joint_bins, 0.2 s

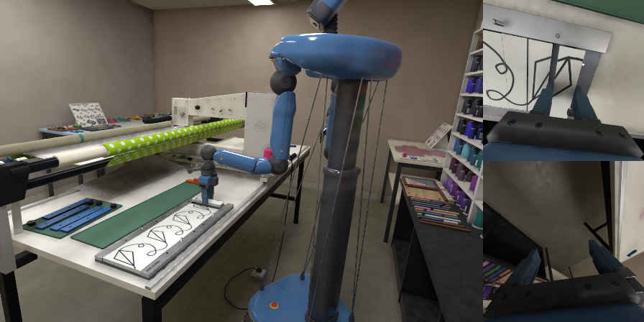R joints 50 1 132 0 -108 31, 335 -519 1064, 27 -32 -91, 96 20 22, 94. L joints 55 -7 111 0 -104 154, 258 471 895, 0 0 -100, 49 -87 1, 38. Torso joints 777. Base. Camera -846 1156 1422, 76 -60 -25, -61 -79 5

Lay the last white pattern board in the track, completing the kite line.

128 128 128 128 128 128 255 128 128 127 128 129 128 81 128 128 128 128
